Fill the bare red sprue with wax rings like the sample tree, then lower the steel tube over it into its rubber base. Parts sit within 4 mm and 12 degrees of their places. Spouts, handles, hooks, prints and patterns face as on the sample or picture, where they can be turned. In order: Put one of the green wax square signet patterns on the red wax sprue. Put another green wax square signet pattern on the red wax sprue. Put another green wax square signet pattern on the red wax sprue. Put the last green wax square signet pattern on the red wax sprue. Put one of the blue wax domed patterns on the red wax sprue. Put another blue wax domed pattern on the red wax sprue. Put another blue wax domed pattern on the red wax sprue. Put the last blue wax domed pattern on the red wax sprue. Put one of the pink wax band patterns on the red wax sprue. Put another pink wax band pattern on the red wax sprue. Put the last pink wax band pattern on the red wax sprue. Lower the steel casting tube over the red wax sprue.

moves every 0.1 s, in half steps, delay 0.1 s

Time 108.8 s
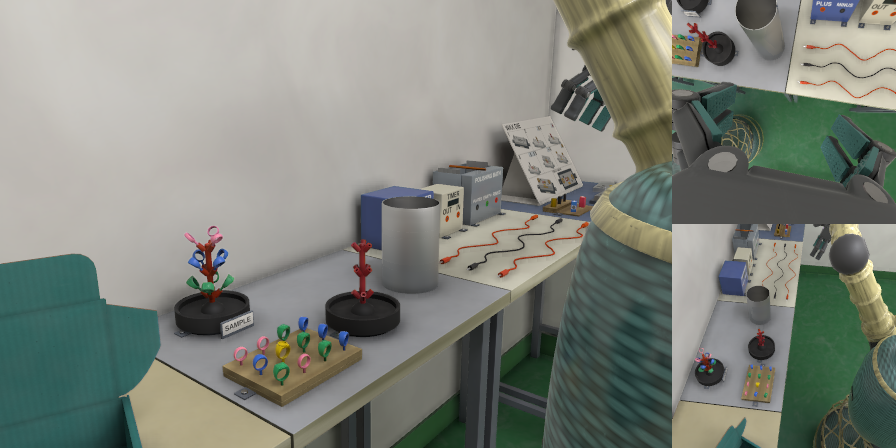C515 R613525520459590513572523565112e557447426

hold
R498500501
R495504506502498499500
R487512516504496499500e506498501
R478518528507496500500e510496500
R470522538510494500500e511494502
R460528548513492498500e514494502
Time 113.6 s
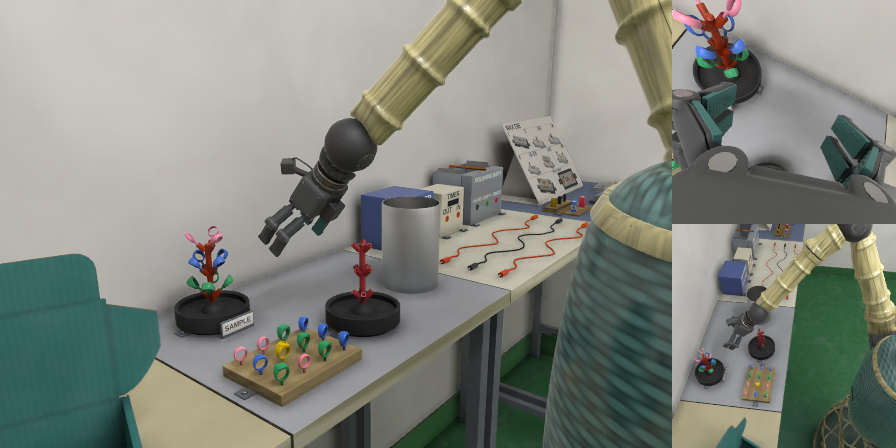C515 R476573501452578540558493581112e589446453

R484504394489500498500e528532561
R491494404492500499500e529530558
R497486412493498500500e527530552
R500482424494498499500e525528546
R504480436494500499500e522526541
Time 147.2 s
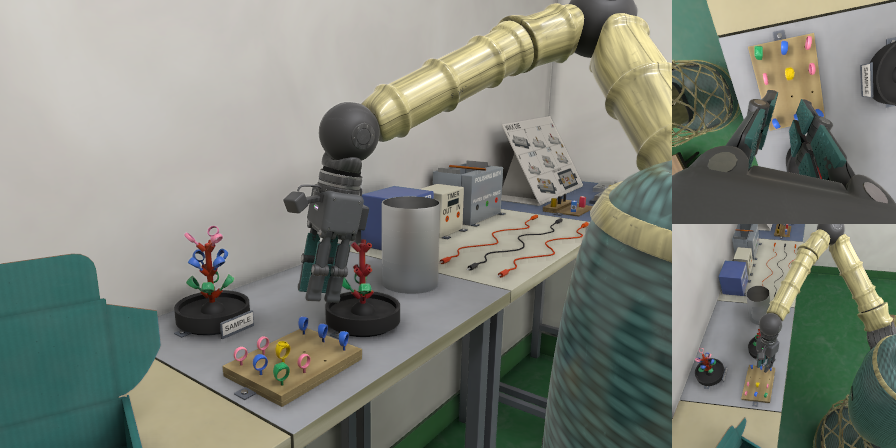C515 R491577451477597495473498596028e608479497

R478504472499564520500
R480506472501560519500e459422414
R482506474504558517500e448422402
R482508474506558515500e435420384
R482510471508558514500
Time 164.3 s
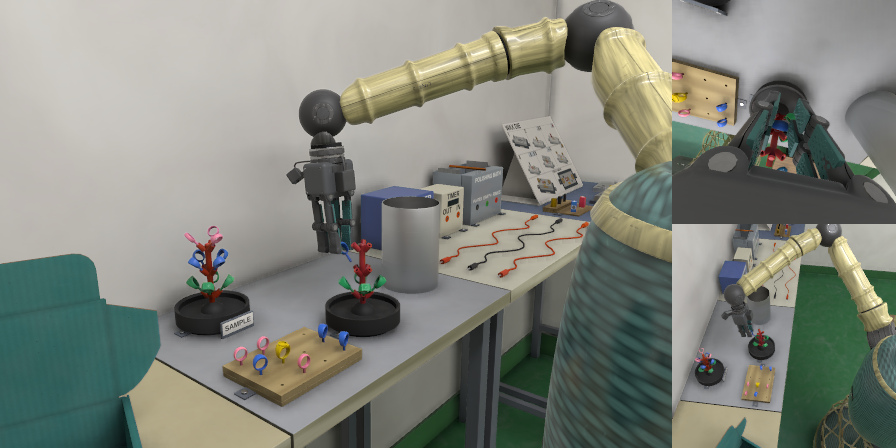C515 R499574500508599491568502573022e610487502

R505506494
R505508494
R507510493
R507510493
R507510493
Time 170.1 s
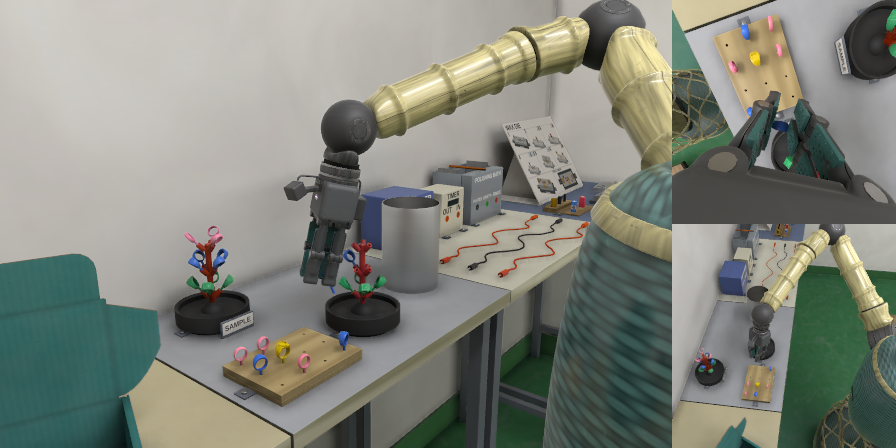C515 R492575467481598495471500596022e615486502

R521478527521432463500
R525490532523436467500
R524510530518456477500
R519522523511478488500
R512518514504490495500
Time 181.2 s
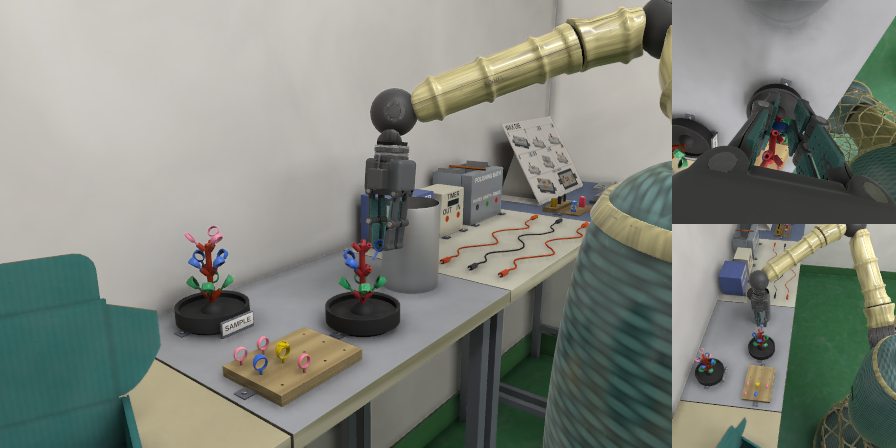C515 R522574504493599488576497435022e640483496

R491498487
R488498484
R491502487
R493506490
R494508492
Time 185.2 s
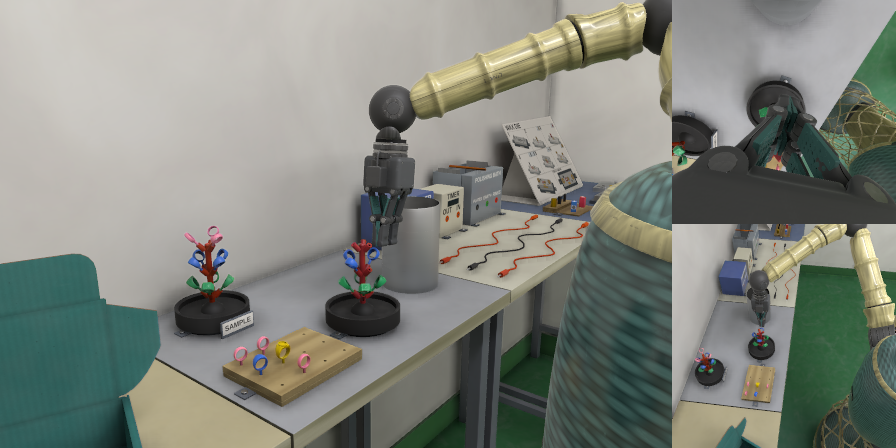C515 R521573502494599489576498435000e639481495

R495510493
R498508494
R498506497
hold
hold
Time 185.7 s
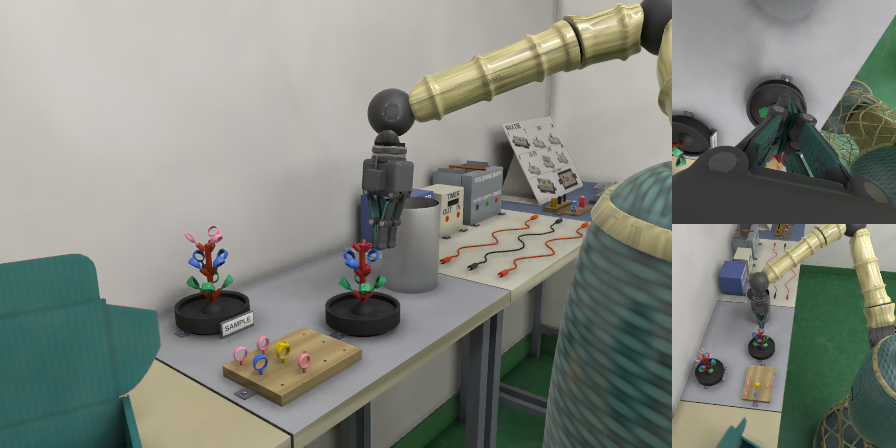C515 R520574501493599489576498435000e638481495

R499502498500500500522
R503494500
R505480504
R503456500502496499500
R493440490505490497500
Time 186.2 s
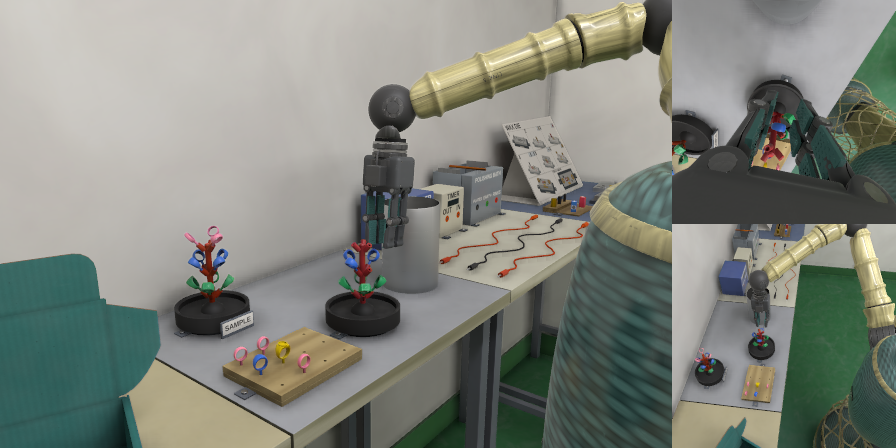C515 R521571502494599489576498435028e639481495

R470448465510480493500
R447466439515472490500
R435486428519464489500
R434500427522458489500
R439510428525454490500
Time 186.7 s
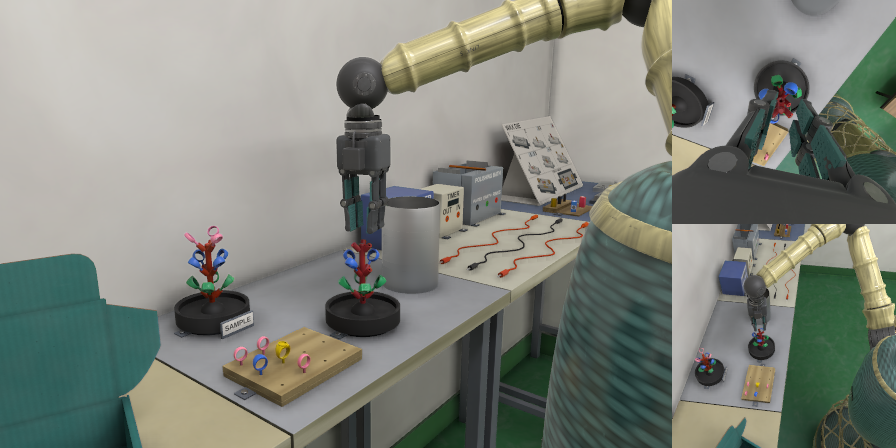C515 R509562489503600501590498456028e626470488

R439516428524454493500e409466464
R438520426525456497500e413470463
R439524428526456499500e416470457
R442524428526454502500
R442528428526454502500
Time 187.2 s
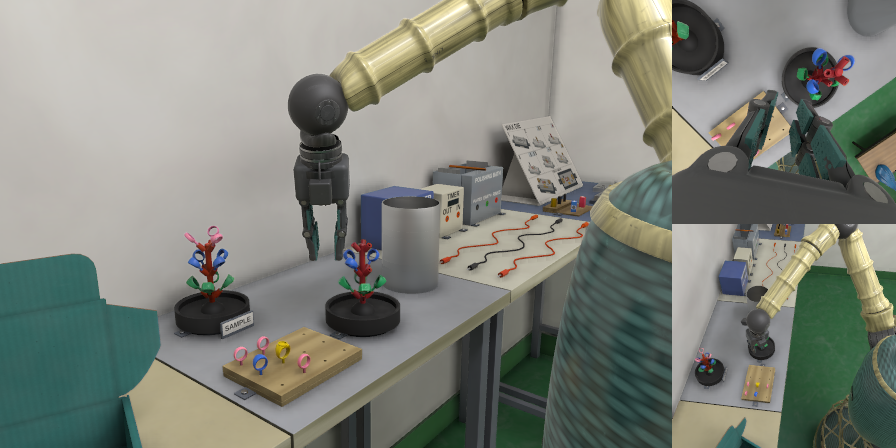C515 R493567470502596527600499498028e600460476

R444532427525454504500
R445534429525454507500
R446536430524456510500
R448540429521458512500
R450546433515466511500
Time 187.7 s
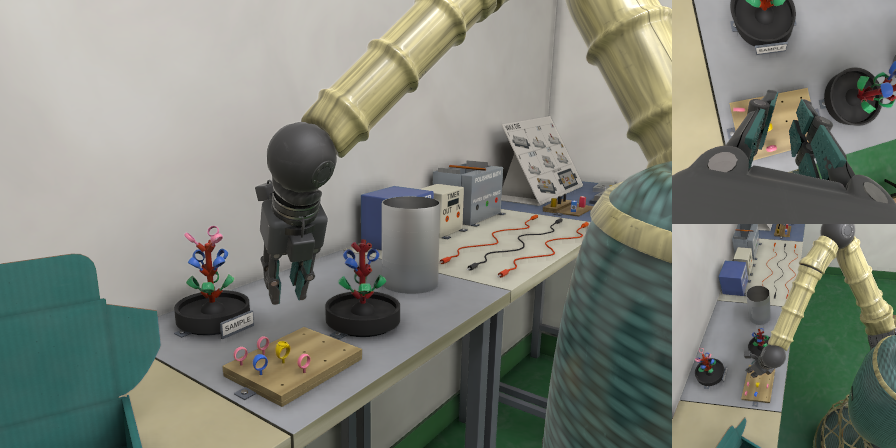C515 R477576450481587546592499539028e578454461

R456552441510476507500
R469548463505488504500
R485538482502496503500
R495520493
hold
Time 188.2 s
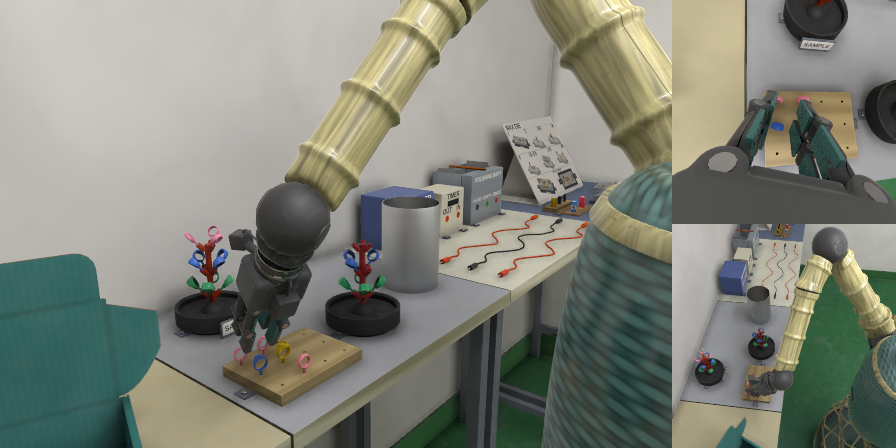C515 R469589439470582549585499553028e560455450

hold
hold
R500500500
hold
R500506500
R500516503500498500500
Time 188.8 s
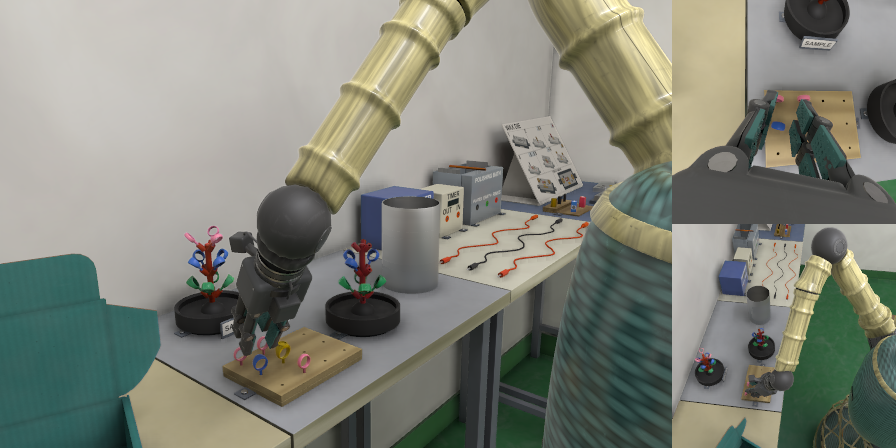C515 R469589439470582549585500553028e560455450

R500524503
R500528500
R499524498
R499516498
R500508500
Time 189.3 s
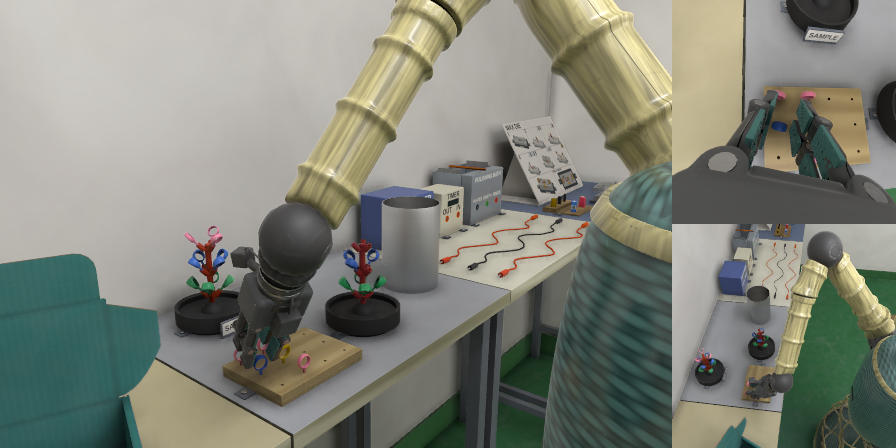C515 R468595439469582548584500554028e556457451

hold
hold
R500500500500500500492
hold
hold
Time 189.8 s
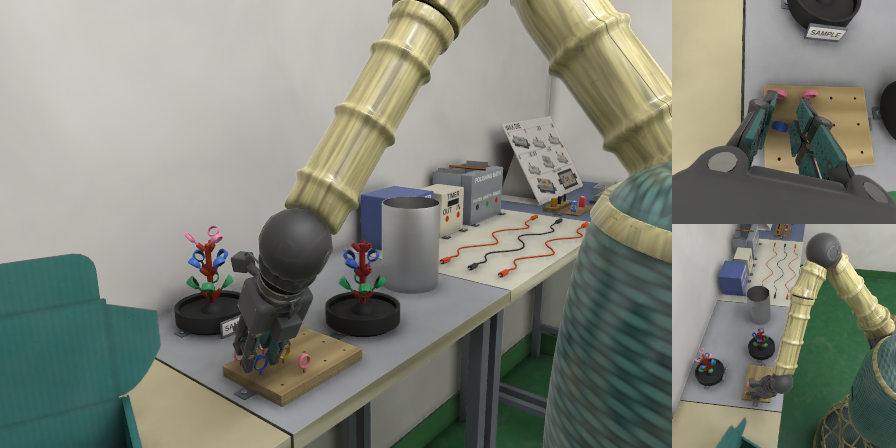C515 R468596439469582548584500554027e555458451

hold
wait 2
R500486500
R501468502500498500500
R510446507497488500500
R520436515495474496500
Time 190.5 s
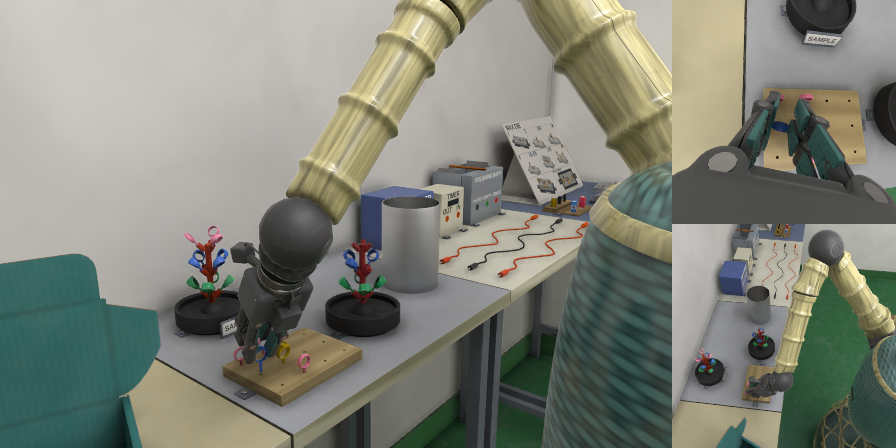C515 R469591439469582548583500555022e558457451

R528444522493456493500e611486556
R530458525491442491500e619506578
R527468520493438490500
R524476520492440489500
R522482517494440487500
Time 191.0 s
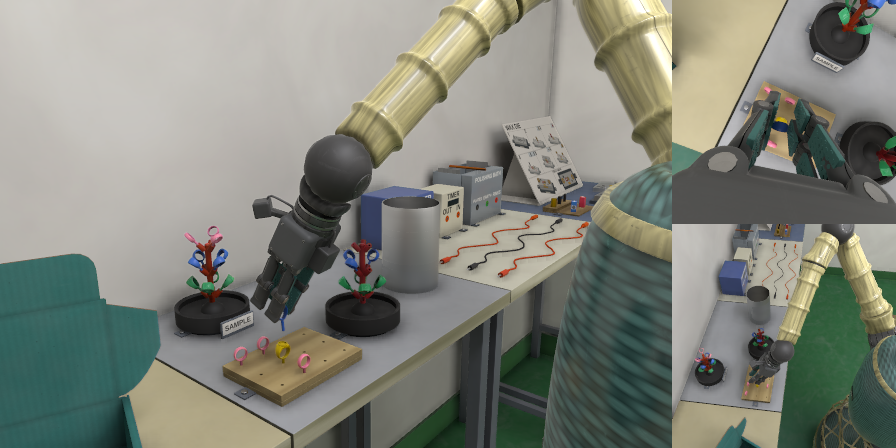C515 R476578445458587525550499587022e586456469

R519484513496440488500
R522484514498440490500
R522486514498438487500
R526486516500436486500
R528486515502432486500
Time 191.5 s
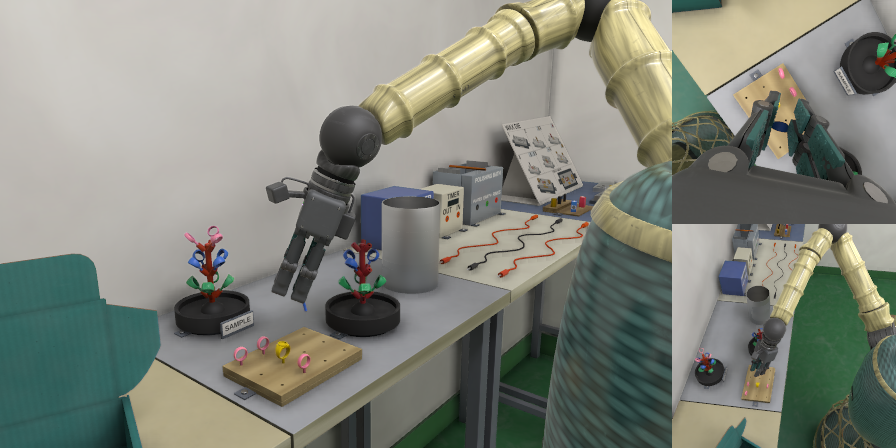C515 R483574449463593498494499600022e605475493

R533486516505428487500
R536486516508422484500
R540488518511418485500
R541488520512418486500e506526515
R544490520514418488500e505508504
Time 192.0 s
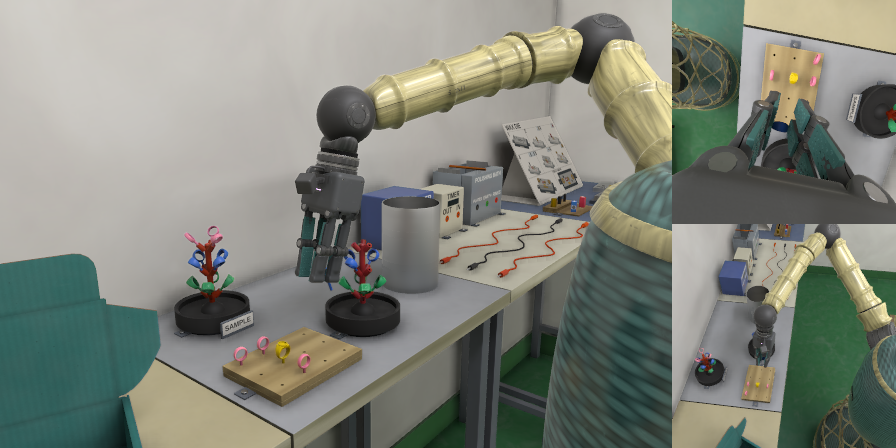C515 R493570454483597485430499572022e612492506

R544490520515418490500
R547492521517418493500
R547494525519420496500
R550496529520420498500
R550498529520418501500
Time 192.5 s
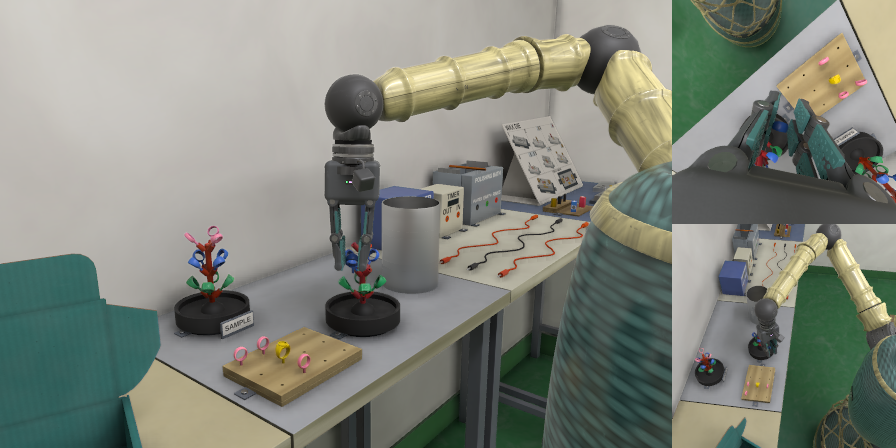C515 R506568461498600493400498503022e617496508

R552500532520420503500
R553502536518422505500
R553508544515426507500
R555518550510436507500
R541526544507456507500
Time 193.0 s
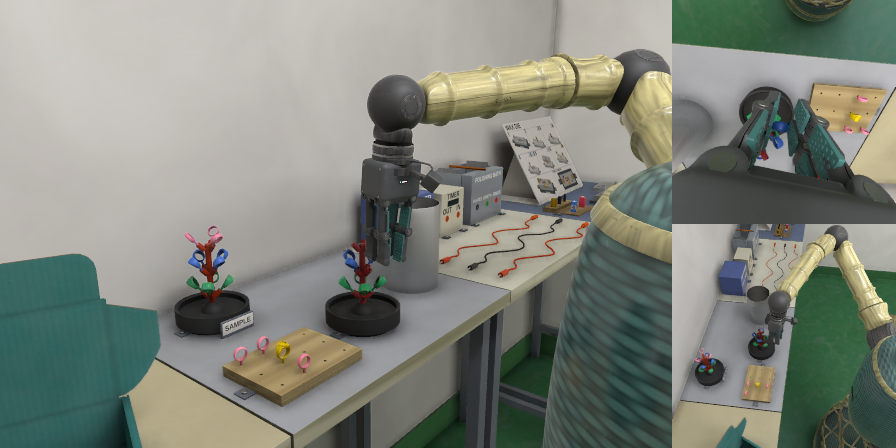C515 R520569472493600506423498436022e633507511

R519530533505478504500
R502524516
R497510502502498499500
hold
hold
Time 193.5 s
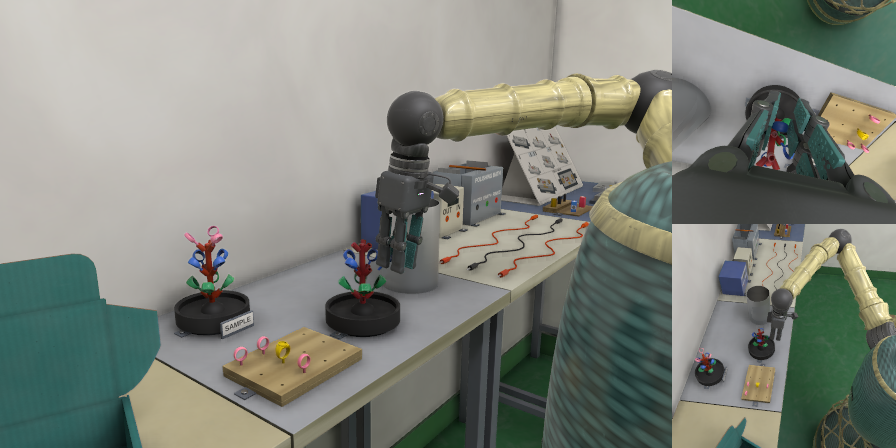C515 R524574478489599507435498424022e643516513

hold
R492498506
R485496510
R485498510500502497500
R487502509
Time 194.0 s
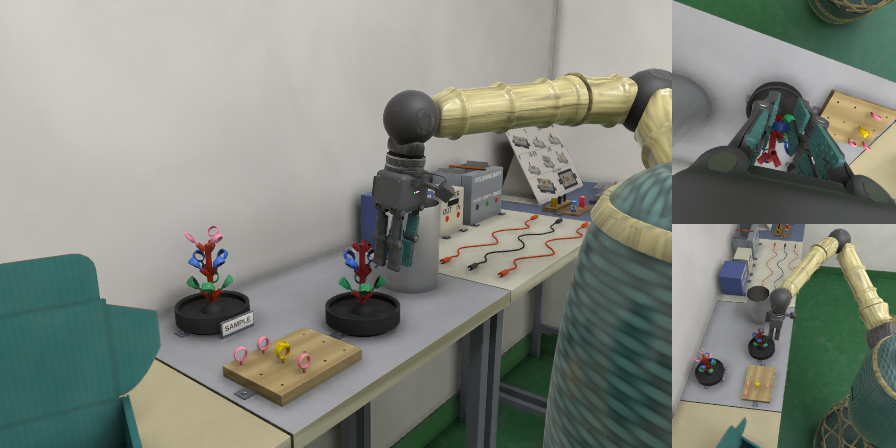C515 R522574479490599507434499425022e642515513

R490504507
R493506505
R493508505
R492510506
R492510506
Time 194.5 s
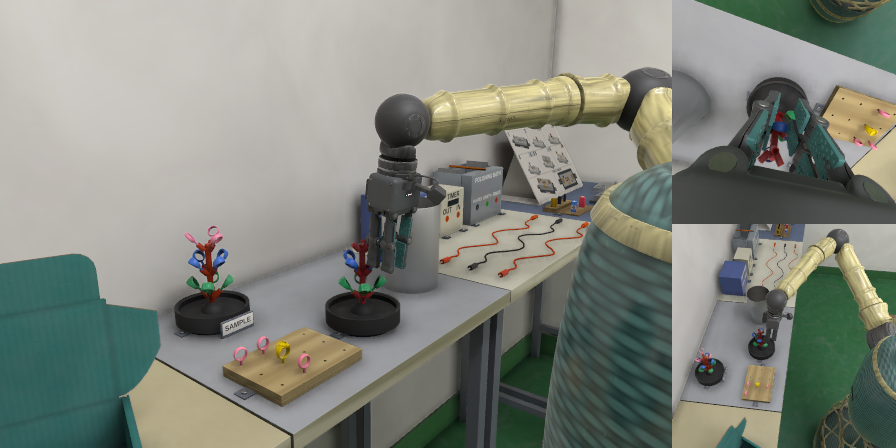C515 R520576481491599507434499425022e639514514

R492510506
hold
R497506502
hold
hold
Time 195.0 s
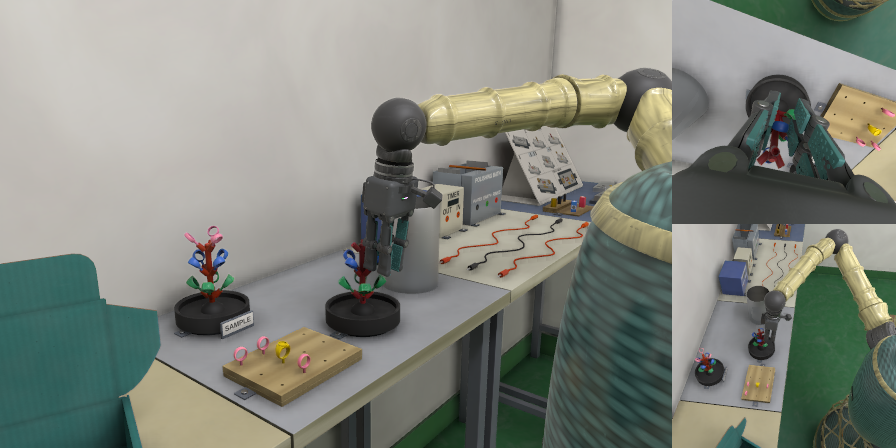C515 R519577482491599508434500425022e638515514

R498502501500500500506
hold
hold
hold
R502496496
R507486493
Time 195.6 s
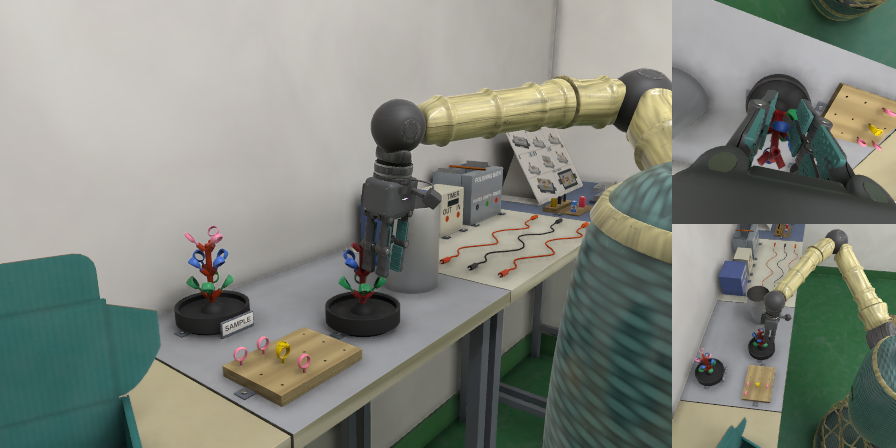C515 R518578482491599508434499425028e638515514

R508474487500502500500
R496458473498514497500
R480450461495532493500
R459462456491552491500
R447480459486568490500
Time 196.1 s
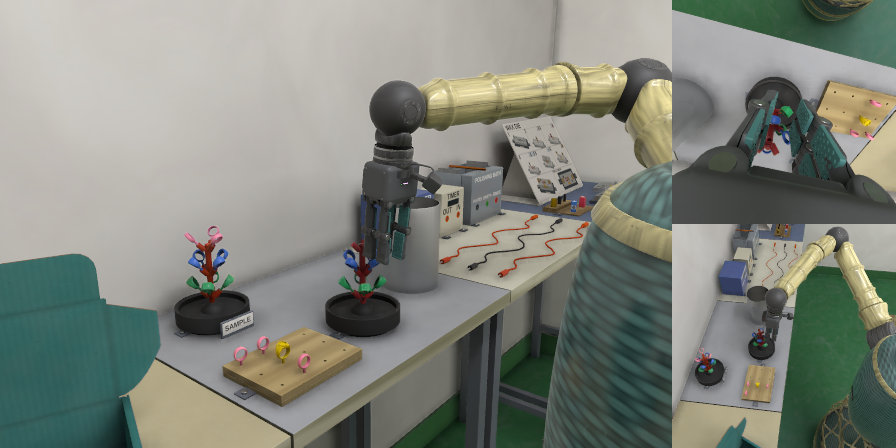C515 R518569477493600507425499433028e635508512

R444492469484576492500
R446496472484580494500e441474493
R448498475482580498500e455484495
R448504478481580501500
R448506482481580504500
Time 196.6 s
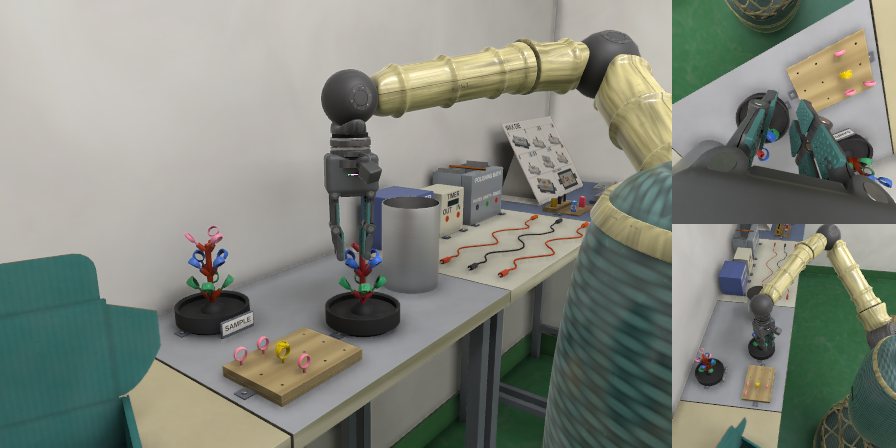C515 R503566468500600494400500498028e617498509

R448506482480580507500
R454510483483580510500
R455512485485582513500
R456512487488582514500
R459512487489580515500
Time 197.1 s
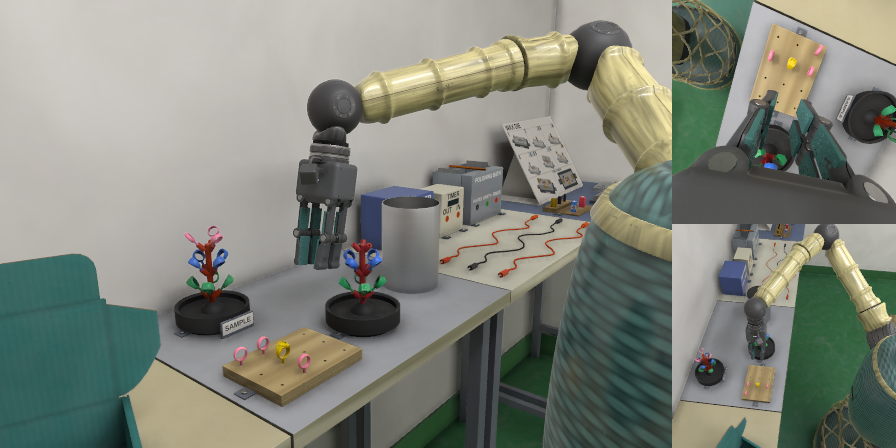C515 R490569463484597483427500568028e613494507

R462514488493576517500
R466514490494574519500
R470514489497566517500
R475514488499560516500
R478514489500558514500
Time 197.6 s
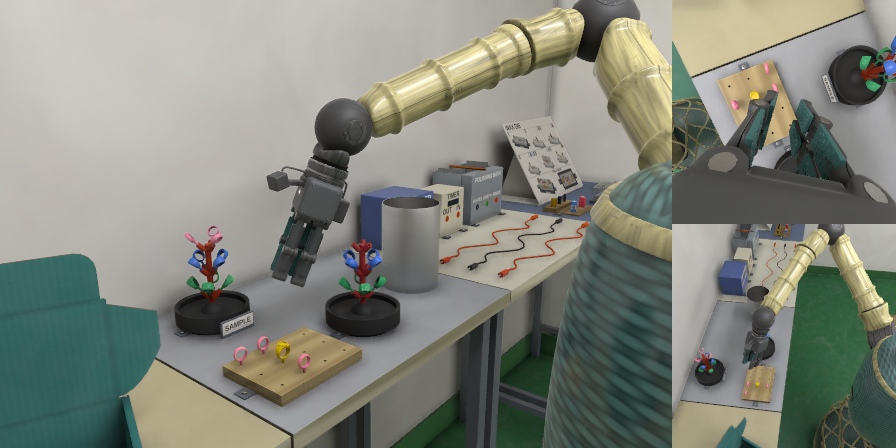C515 R479573460461592496489500599028e610481498

R480516489503556515500
R480518489505556514500
R479518488505554511500e424430407
R475526486507552510500e414458423
R472538485507552510500e404492458
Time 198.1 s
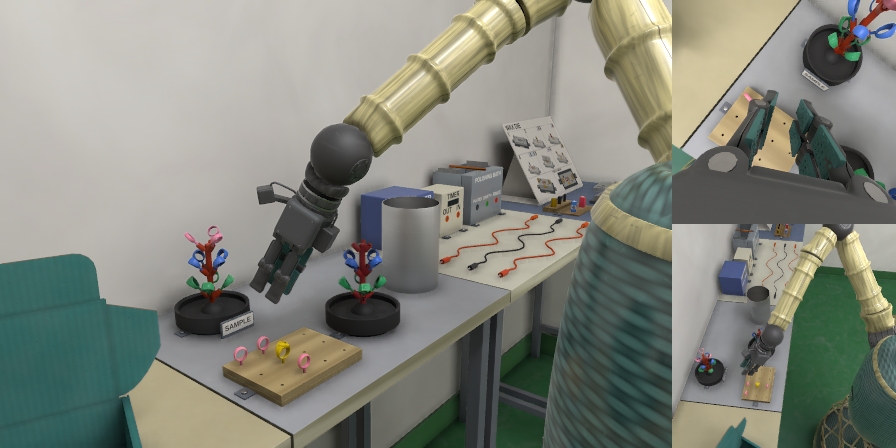C515 R473578457454586521541500591028e594460476

R474542484507546510500e406508474
R481542491505530507500
R490534493502514503500
R498518497
hold
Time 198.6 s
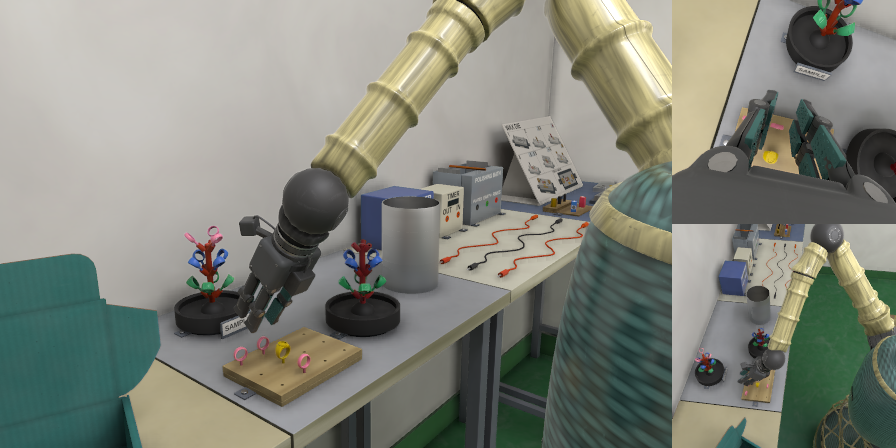C515 R467588454458582540569500572028e573460468

R500498500
hold
hold
R500510500
R500520500
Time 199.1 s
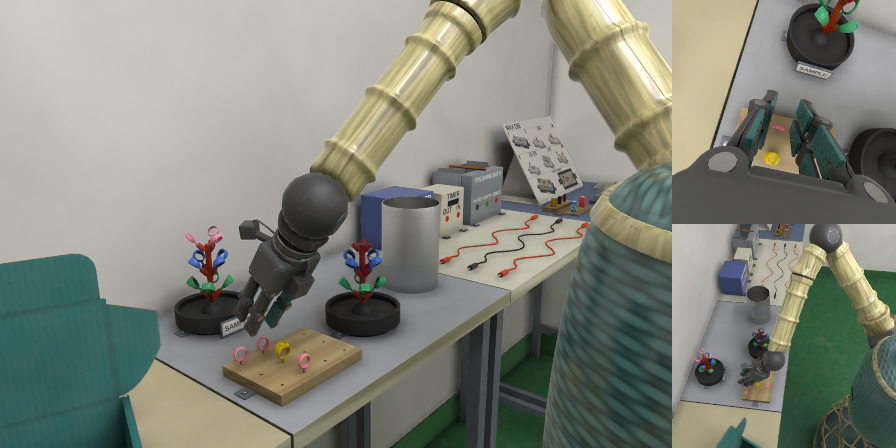C515 R467589454458582540569500572028e572461468

R498528501
R500528500
R500522500
R500512500
hold
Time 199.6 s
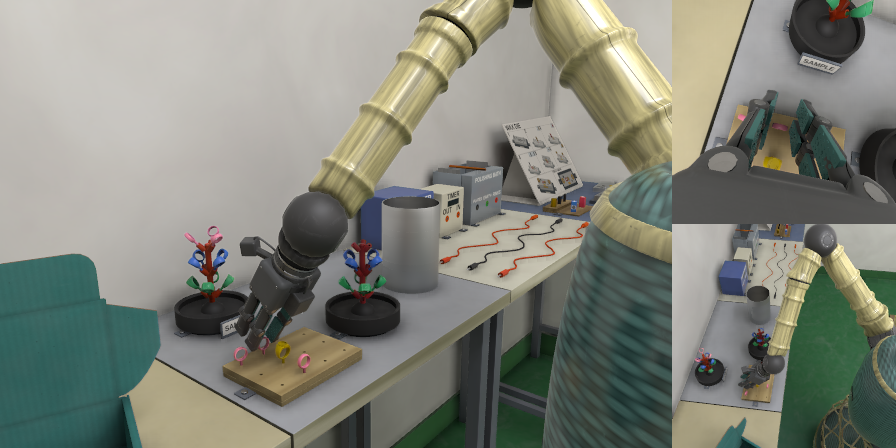C515 R467595455458582540569500573028e568464470

R502502499
R500500500500500500492
R500500500
hold
hold
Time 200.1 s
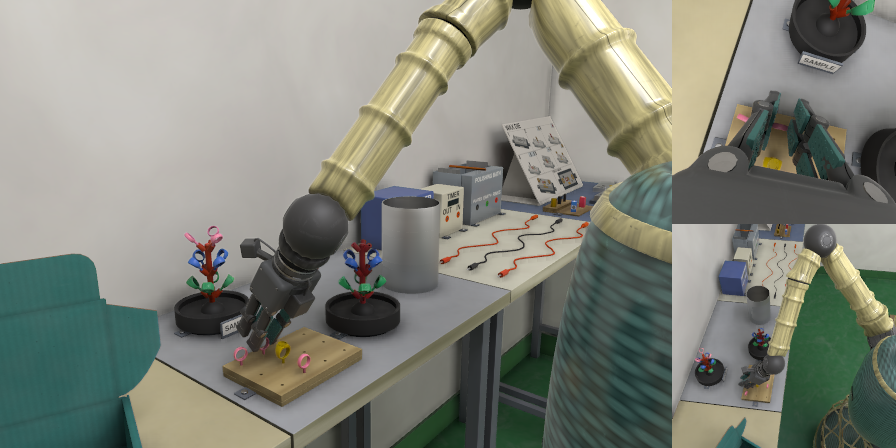C515 R467596455458582540569500572022e568464470

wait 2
R500488500
R500474500
R503454505499496498500
R507442510497490495500
R514442520492480489500
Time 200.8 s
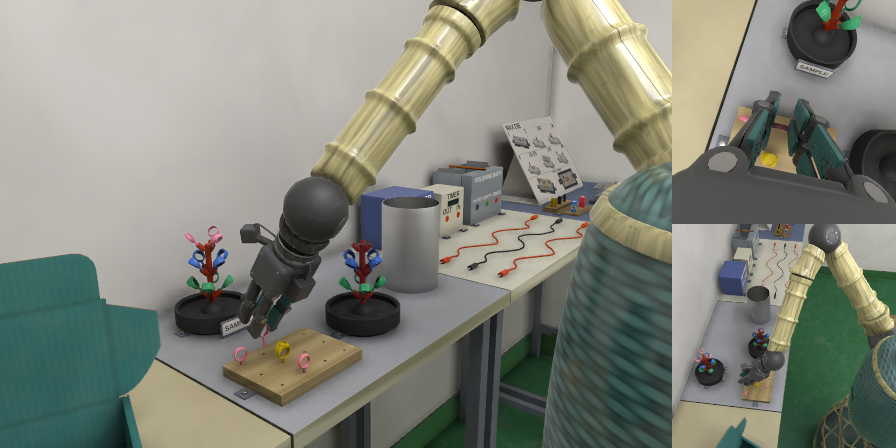C515 R468588455458582538567500574022e572461469

R518448526487470485500
R520454532486464480500e590540579
R523458535487460478500e577564592
R523462535486458473500e563570585
R527462535488454469500e546566568
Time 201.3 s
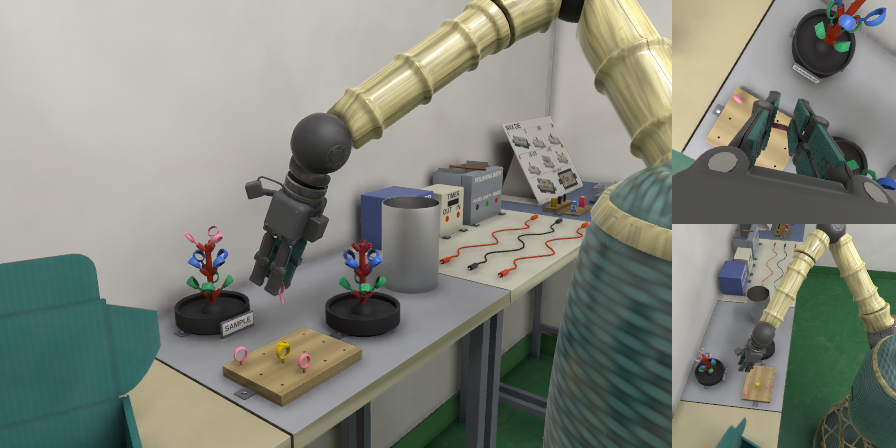C515 R474575463465592516541499591022e595468485

R531460537491450467500
R534458542495446465500
R538458544498442460500
R545462547501442460500
R551466547505448465500
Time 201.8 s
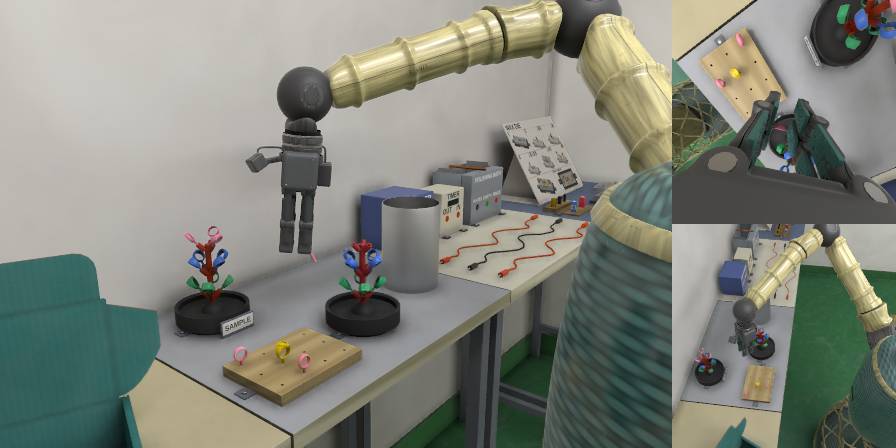C515 R483564475494600500493499600022e602481497

R552478546506460471500
R540502533505478482500
R525516519
R512514506
R503504500
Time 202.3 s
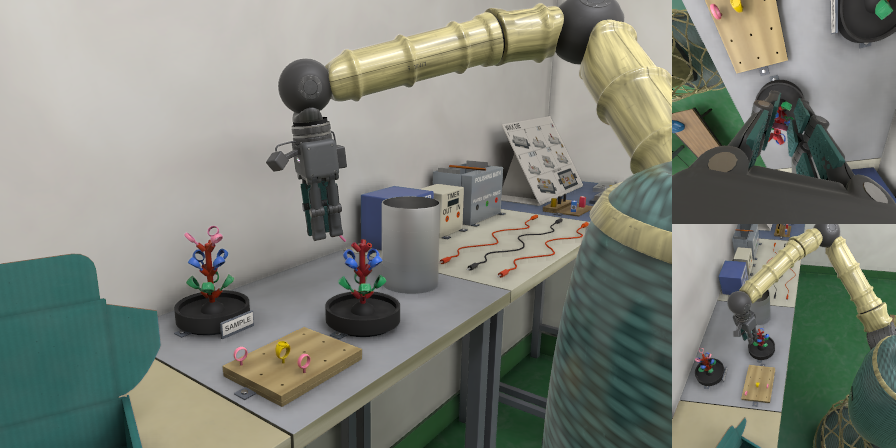C515 R494562484510599503469500595022e604484500

R499500498502500499500
hold
hold
hold
hold
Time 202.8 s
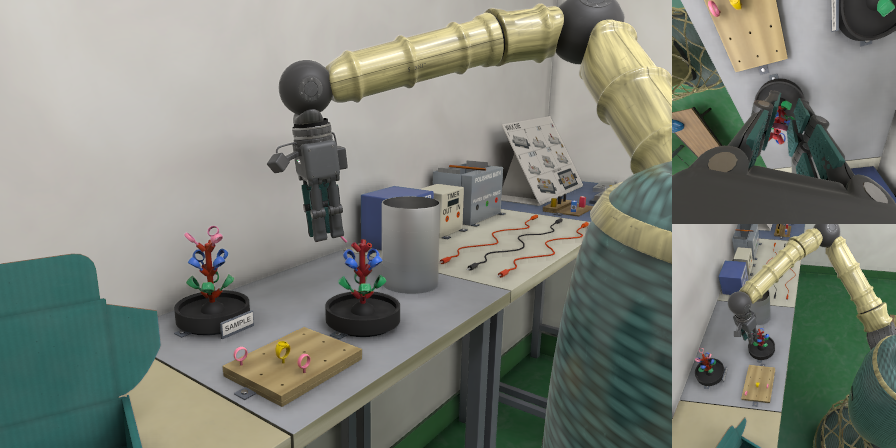C515 R494562484511599504469500595022e604483500

R502500503
R507500507
R509502509499502498500
R507504507
R507506503
R508506501
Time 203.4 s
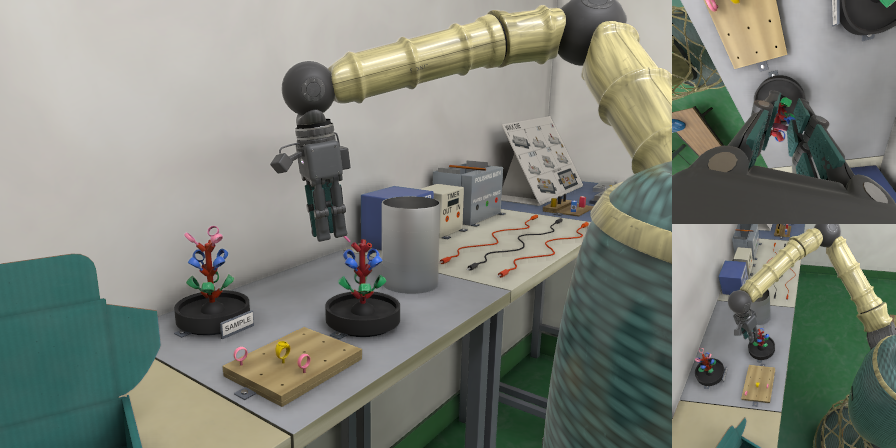C515 R495563485512599503469500595022e606484500

R508508501
R508510501
R508510501
R510510503
hold
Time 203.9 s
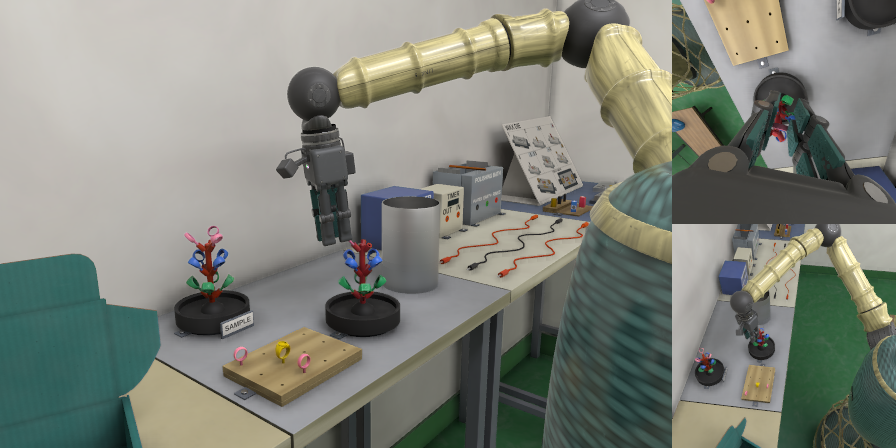C515 R498565486511599503469500595022e608485501

hold
hold
R500500500502500499506
hold
hold
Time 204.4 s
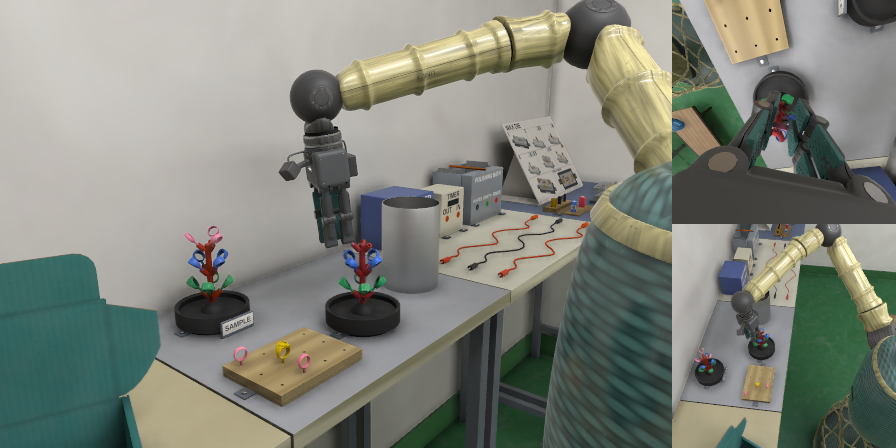C515 R498566486512599504469500595025e608485501

hold
R499498498
R492488496
R483476490498502501500
R472470471498508504500
R464476449497516510500
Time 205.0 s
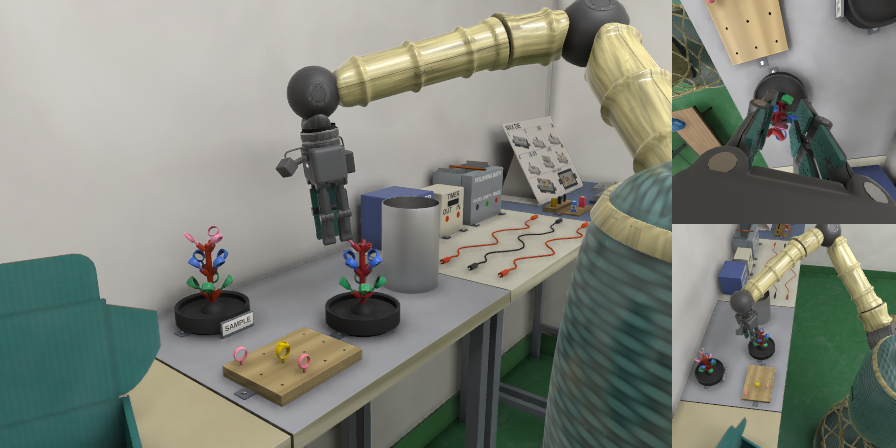C515 R497563485512599503470500595028e607484500

R464498432496534522500
R474520425496548532500
R483532427498556538500
R485536427502558540500
R488536430505554538500
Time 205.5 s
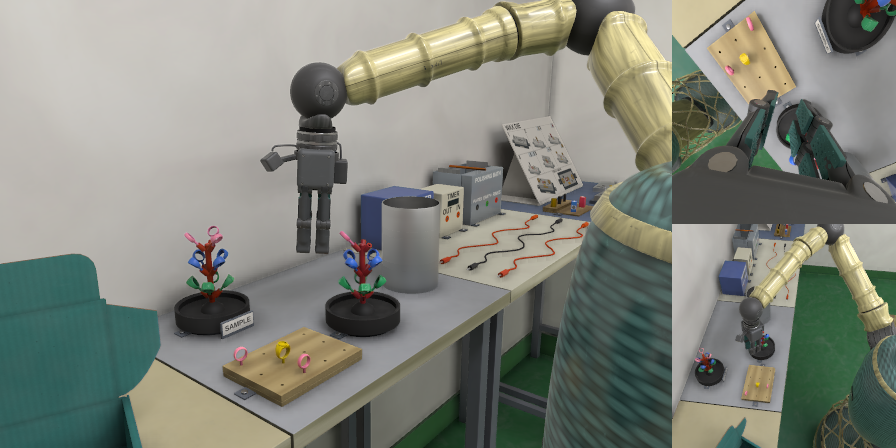C515 R489565469490599501504499600028e608479496

R492534437509550533500
R492532444510544527500
R493532449510540525500e457430422
R495532452512538524500e446434416
R497536451512536521500e427442414
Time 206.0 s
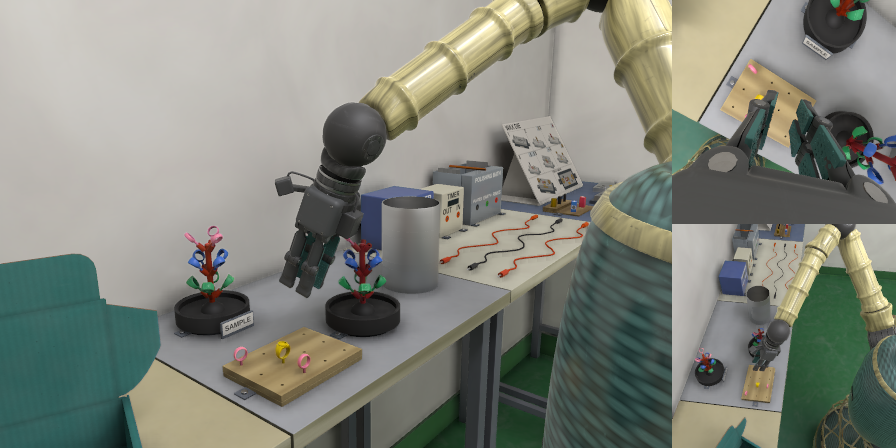C515 R486574452465592520547499588028e603462480

R495548445513536518500e404474443
R491552450512530514500e400500465
R494550470506518508500e422508479
R498536487502506503500e453508492
R501516494501502502500
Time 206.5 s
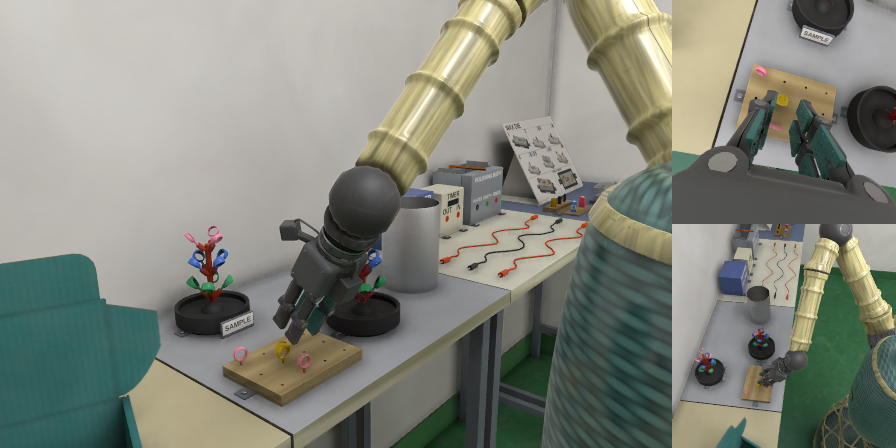C515 R484587440460583539570500572028e580456466

hold
hold
R501510502
R500520503
R500528503
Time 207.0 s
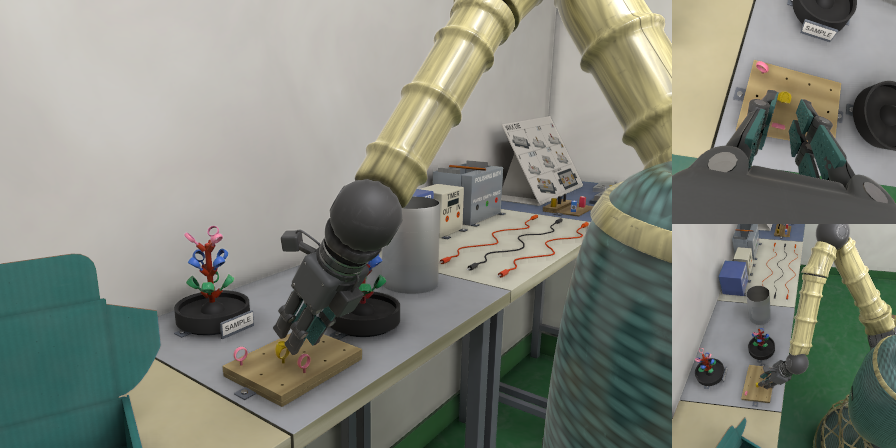C515 R484589439460582540570500571028e577457465

R500528500
R500520500
R500512500
hold
hold
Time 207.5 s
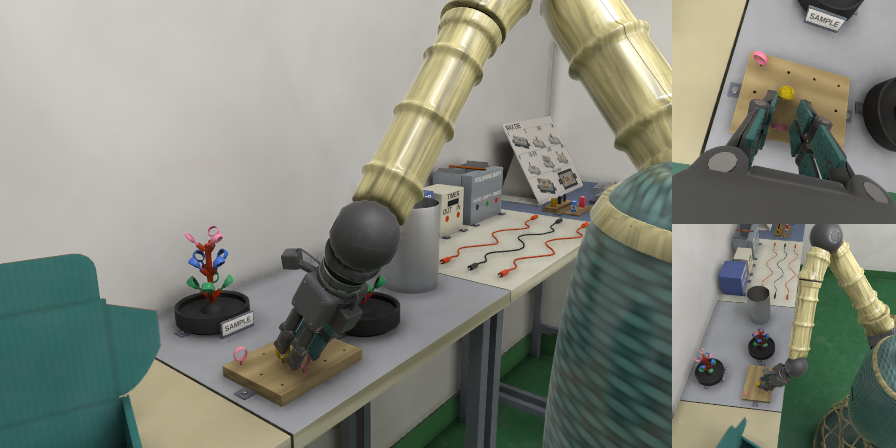C515 R484595440460582540570500571028e572460467

R499500498500500500492
hold
hold
hold
hold
